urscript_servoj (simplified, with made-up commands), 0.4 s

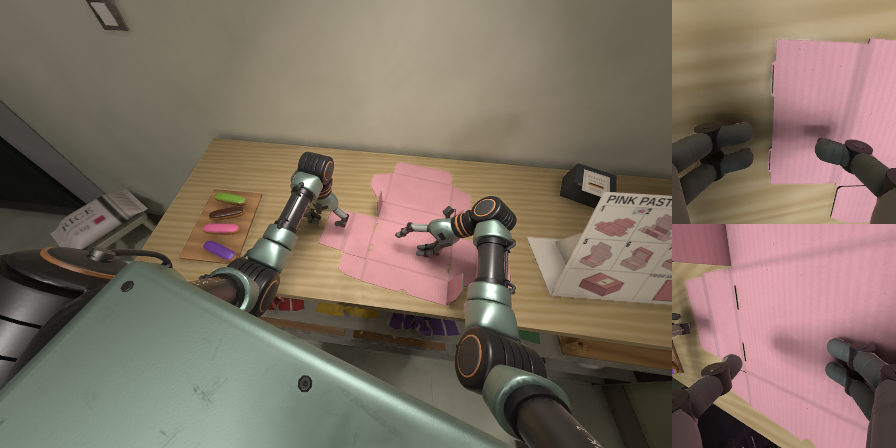R joints 31 -10 63 28 -95 90, 555 -17 44, -7 59 -80, 11 -80 -60, 75, tips 0 -46 145, 12 46 147, -12 45 147. L joints 21 4 83 10 -104 98, 527 244 24, 1 -10 -99, 13 -99 10, 48, tips 0 33 130, 12 -32 130, -12 -32 130. Torso joints 766. Base. Camera 114 29 697, 52 23 -82, 41 -91 0
right: servoj([0.5373, -0.1674, 1.0978, 0.4958, -1.6534, 1.5640])
right: rq_move(104)
right: set_thumb([0.000, -0.046, 0.145])
right: set_index([0.012, 0.046, 0.147])
right: set_middle([-0.012, 0.045, 0.147])
left: servoj([0.3661, 0.0771, 1.4538, 0.1775, -1.8085, 1.7180])
left: rq_move(158)
left: set_thumb([0.000, 0.033, 0.130])
left: set_index([0.012, -0.032, 0.130])
left: set_middle([-0.012, -0.032, 0.130])
set_torso([0.766])
set_base([0.000, 0.000, 0.0000])

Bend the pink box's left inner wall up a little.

right: servoj([0.5397, -0.1584, 1.0442, 0.5288, -1.6208, 1.5385])
right: rq_move(75)
right: set_thumb([0.000, -0.046, 0.146])
right: set_index([0.012, 0.057, 0.147])
right: set_middle([-0.012, 0.062, 0.147])
left: servoj([0.3797, 0.0683, 1.4109, 0.1681, -1.7814, 1.7091])
left: rq_move(157)
left: set_thumb([0.000, 0.034, 0.130])
left: set_index([0.012, -0.032, 0.131])
set_torso([0.765])
set_base([0.000, 0.000, -0.0007])
